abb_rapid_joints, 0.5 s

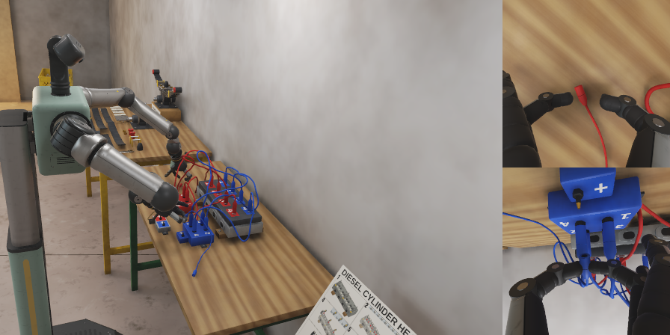R joints 58 32 -101 118 -68 -95 82, 502 -123 115, 84 -9 -53, 11 99 0, 6, tips 0 -14 128, 23 77 145, 0 10 131, -23 77 145. L joints 86 41 -124 73 -47 -15 -110, 646 410 45, 30 23 -93, 58 -82 -2, 31, tips 0 25 129, 23 -98 133, 0 -23 131, -23 -99 132. Torso joints 884. Base. Camera 12 -1651 1026, 42 82 -38, 90 -42 9
T_ROB_R: MoveAbsJ [58.1,31.6,-100.7,117.6,-68.5,-94.7,81.8], vmax, fine, tool0;
T_ROB_R: g_MoveTo 5.9;
T_ROB_R: Set_thumb [0.0,-13.6,128.2];
T_ROB_R: Set_index [23.0,76.7,145.3];
T_ROB_R: Set_middle [0.0,10.0,130.6];
T_ROB_R: Set_ring [-23.0,77.2,144.9];
T_ROB_L: MoveAbsJ [85.7,41.1,-123.7,73.5,-47.2,-14.8,-109.8], vmax, fine, tool0;
T_ROB_L: g_MoveTo 31.3;
T_ROB_L: Set_thumb [0.0,25.5,128.8];
T_ROB_L: Set_index [23.0,-97.8,133.3];
T_ROB_L: Set_middle [0.0,-23.5,130.5];
T_ROB_L: Set_ring [-23.0,-99.4,132.0];
Set_torso [883.6];
Set_base [0.0,0.0,0.0];

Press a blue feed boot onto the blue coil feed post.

T_ROB_R: MoveAbsJ [61.8,23.8,-115.7,109.1,-68.1,-99.9,95.2], vmax, fine, tool0;
T_ROB_R: g_MoveTo 0.0;
T_ROB_R: Set_thumb [0.0,-7.4,124.3];
T_ROB_R: Set_index [23.0,76.5,145.2];
T_ROB_R: Set_middle [0.0,-0.9,123.6];
T_ROB_R: Set_ring [-23.0,77.3,144.8];
T_ROB_L: g_MoveTo 31.8;
T_ROB_L: Set_thumb [0.0,26.3,129.0];
T_ROB_L: Set_index [23.0,-102.4,128.7];
T_ROB_L: Set_middle [0.0,-23.4,131.0];
T_ROB_L: Set_ring [-23.0,-102.4,129.1];
Set_base [-0.1,0.1,0.0];
